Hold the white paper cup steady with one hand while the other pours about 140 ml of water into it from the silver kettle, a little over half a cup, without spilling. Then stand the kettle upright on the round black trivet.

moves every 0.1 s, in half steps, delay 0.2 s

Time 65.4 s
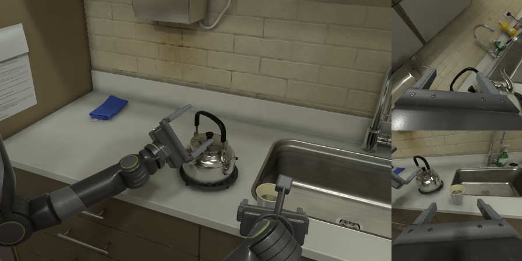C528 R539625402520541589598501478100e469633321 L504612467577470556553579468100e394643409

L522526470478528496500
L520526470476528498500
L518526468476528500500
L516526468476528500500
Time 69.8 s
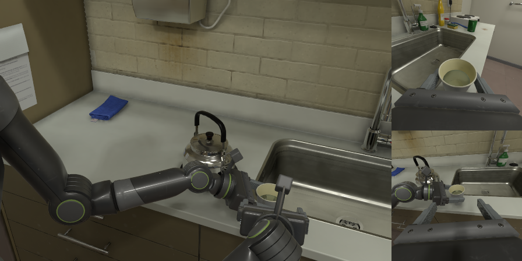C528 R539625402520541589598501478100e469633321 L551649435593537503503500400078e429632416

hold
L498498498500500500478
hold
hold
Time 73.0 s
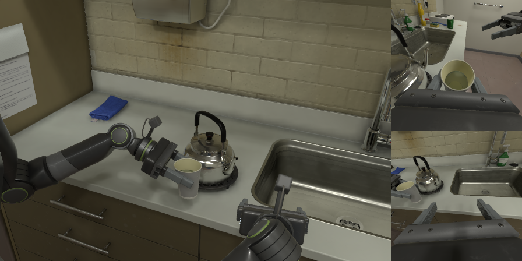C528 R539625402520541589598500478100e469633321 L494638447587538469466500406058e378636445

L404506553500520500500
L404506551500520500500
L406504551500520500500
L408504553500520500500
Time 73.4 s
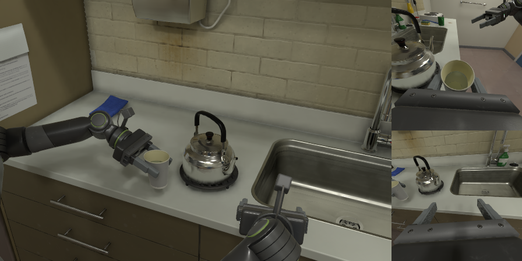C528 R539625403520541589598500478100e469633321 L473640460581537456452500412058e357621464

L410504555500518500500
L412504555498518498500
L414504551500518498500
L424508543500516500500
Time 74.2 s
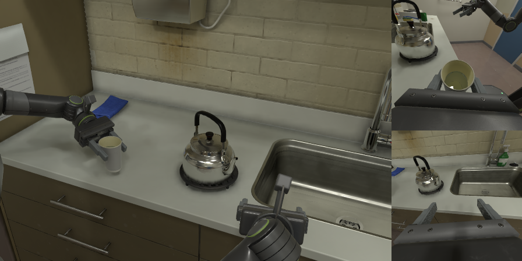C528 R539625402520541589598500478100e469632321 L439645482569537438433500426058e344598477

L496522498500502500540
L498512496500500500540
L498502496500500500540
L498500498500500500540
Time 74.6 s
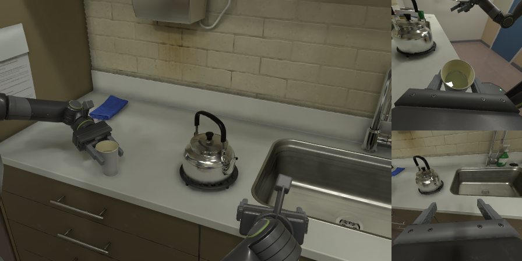C528 R539625402520541589598500478100e469632321 L437649482568537437432500427058e346602475

L500498498500500500534
hold
hold
hold
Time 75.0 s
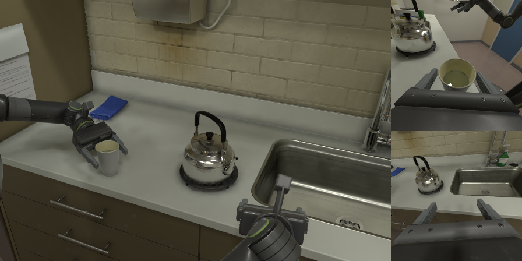C528 R539625402520541589598500478100e469632321 L437649482568537436432500427098e346602475

hold
hold
hold
hold
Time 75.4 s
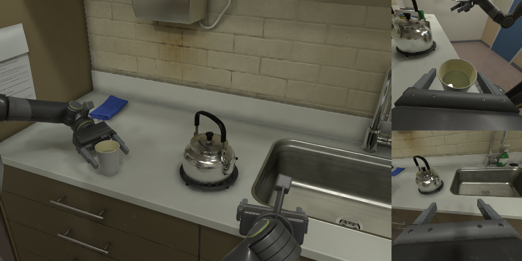C528 R539625402520541589598500478100e469632321 L437649482568537436432500427100e346602475

hold
hold
hold
L500496496
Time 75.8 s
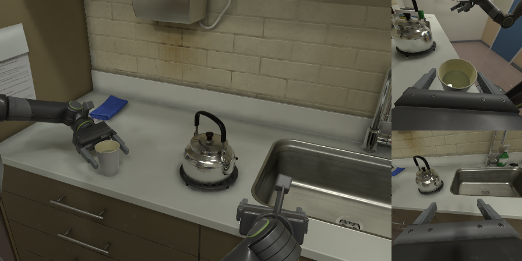C528 R539625402520541589598500478100e469632321 L437649482568537436432500427100e346602475

hold
hold
L498498498
L496496500
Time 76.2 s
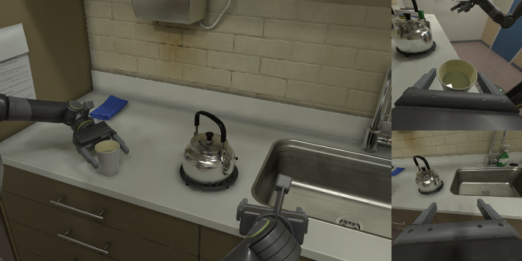C528 R539625402520541589598500478100e469632321 L437649482568537436432500427100e346602475

L488490506
L478482516
L462470530
L450460540
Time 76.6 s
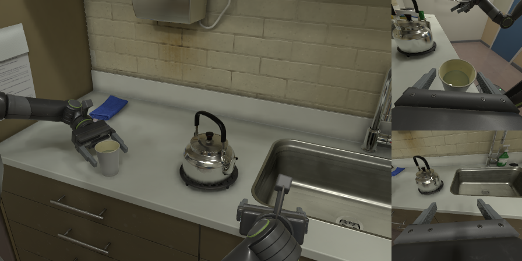C528 R539625402520541589598500478100e469632321 L435647484568537436432500427100e345599476

L448458542502500500500
L452462540
L464470528
L478478518
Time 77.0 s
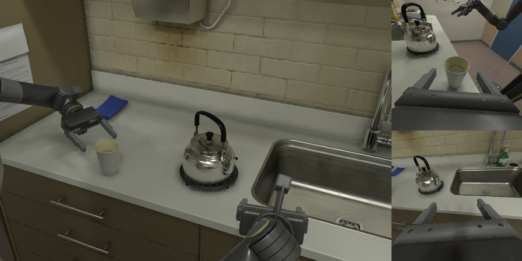C528 R538625402520541589598500478100e469632321 L424639494568538437432500427100e341586481

L488488506
hold
hold
hold
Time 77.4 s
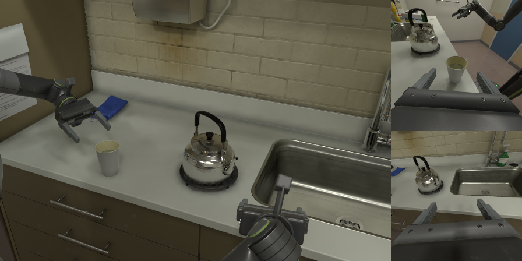C528 R539625402520541589598500478100e469632320 L421636497568537437432500427100e340583482

hold
hold
hold
hold
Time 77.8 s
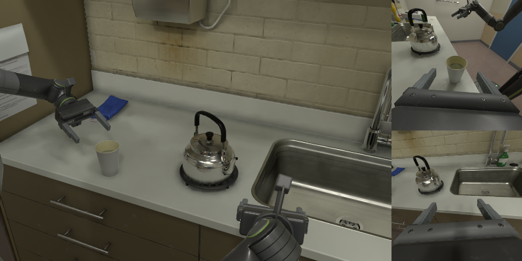C528 R539625402520541589598500478100e469632320 L421636497568537437432500427100e340583482

hold
hold
hold
hold
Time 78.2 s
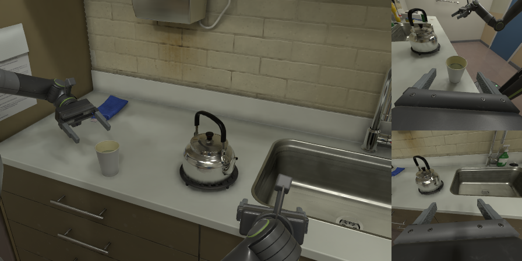C528 R539625402520541589598500478100e469632320 L421636497568537437432500427100e340583482

hold
hold
hold
hold
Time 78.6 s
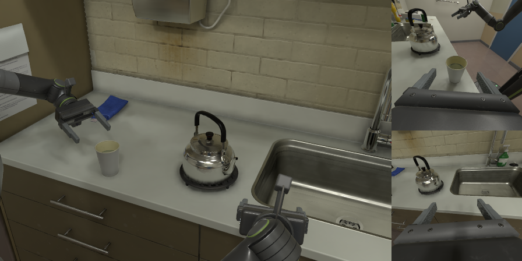C528 R539625402520541589598500478100e469632321 L421636497568537437432500427100e340583482

hold
hold
hold
hold
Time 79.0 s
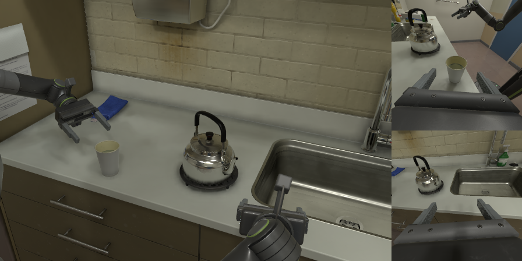C528 R539625402520541589598500478100e469632321 L421636497568537437432500427100e340583482

done
